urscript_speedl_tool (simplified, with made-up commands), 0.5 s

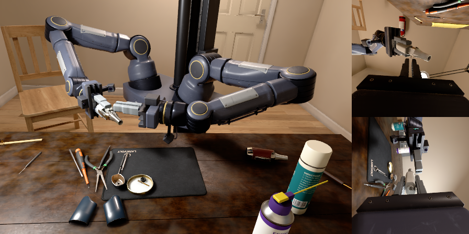R -181 326 626, 64 0 -77, 0 -100 0, 26. L -140 298 603, -98 1 18, -18 1 -98, 7. Camera 454, 3 47 88, 100 -6 0

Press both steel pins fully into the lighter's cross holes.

right: speedl(in_tool([0.000, 0.000, 0.000, 0.00, 0.00, 0.00]), a=5)
right: rq_move(254)
left: speedl(in_tool([-0.048, 0.001, 0.010, -0.27, 0.74, -1.03]), a=5)
left: rq_move(235)
